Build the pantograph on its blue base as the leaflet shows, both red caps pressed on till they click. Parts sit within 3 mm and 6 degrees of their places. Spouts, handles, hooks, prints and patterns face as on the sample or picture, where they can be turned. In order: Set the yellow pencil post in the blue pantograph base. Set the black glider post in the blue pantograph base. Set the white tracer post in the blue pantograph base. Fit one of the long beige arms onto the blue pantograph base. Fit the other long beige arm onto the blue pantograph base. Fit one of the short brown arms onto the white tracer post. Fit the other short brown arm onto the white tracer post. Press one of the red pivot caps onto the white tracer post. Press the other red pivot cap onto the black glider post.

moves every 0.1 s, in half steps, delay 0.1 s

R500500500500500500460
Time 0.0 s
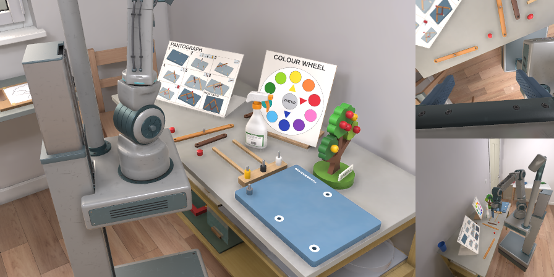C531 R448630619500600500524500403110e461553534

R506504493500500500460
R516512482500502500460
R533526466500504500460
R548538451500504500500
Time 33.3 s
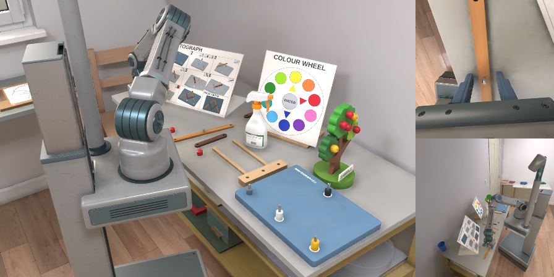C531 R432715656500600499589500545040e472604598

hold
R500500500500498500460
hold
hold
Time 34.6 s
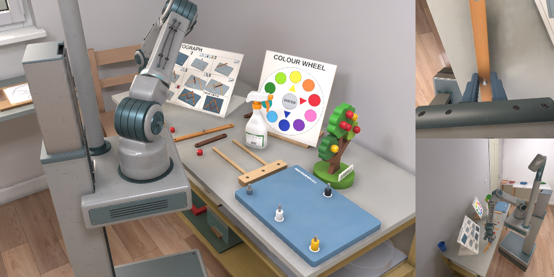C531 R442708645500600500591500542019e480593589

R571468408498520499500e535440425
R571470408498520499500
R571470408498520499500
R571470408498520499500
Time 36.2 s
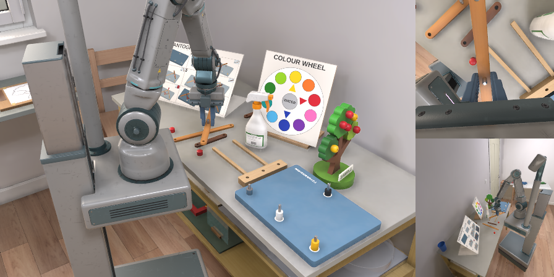C531 R500685570500600499599500484019e480555522

R556490416498538499500
R550494421498538499500
R547496426500540500500
R542498429500540500500
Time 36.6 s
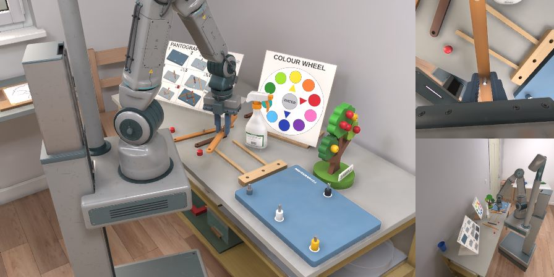C531 R511683553500600499591500459019e474553516

R540500435498540499500
R537502438498540499500
R536504442500540500500
R533506443500540500500
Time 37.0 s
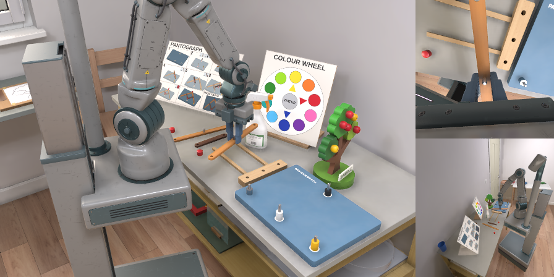C531 R519683540499600499576500435019e475554513

R533508445500540500500
R532510449498540499500
R531510451498540499500
R531512453500540500500
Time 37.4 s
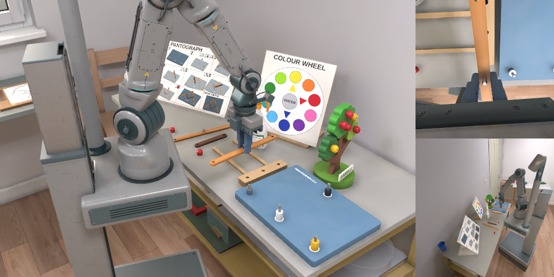C531 R526684528499600500554500416019e478555509

R532512453501540498500
R534514454501540498500
R536516456500540500500e532514476
R540520457500540500500e536518475
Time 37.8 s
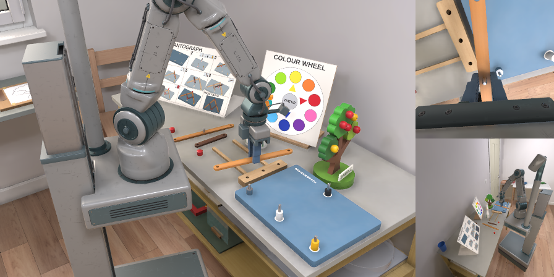C531 R533687519499600500529500404019e484557505

R543522459500540500500e542520479
R555524462498538499500e549526481
R566526465498534499500
R571528473500522500500
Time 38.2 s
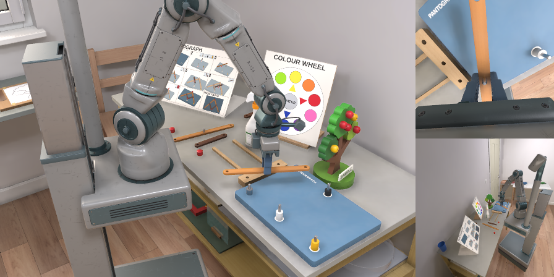C531 R542692510499600500501500400019e492561501

R565522484
R550516494499500498500
R531510501499496498500
R514504502
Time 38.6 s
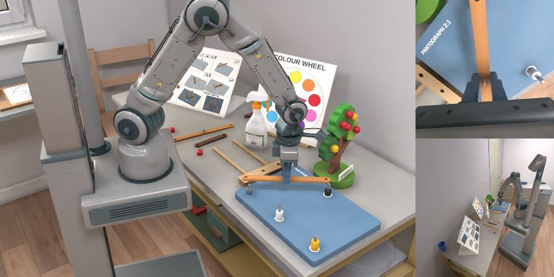C531 R555696506499600500491500400019e503568498

hold
R500500500
hold
hold
hold
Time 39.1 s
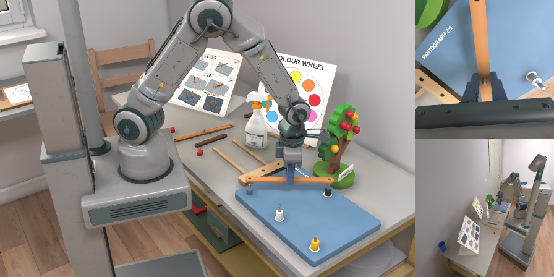C531 R557697507500600500492500400019e504568498

R500502500
R500506500
R500508500
R500510500
R500510500
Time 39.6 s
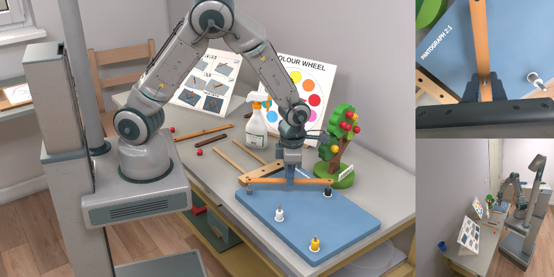C531 R557698507500600500492500400019e505569498

R500512500
R500512500
R500512500
R500512500
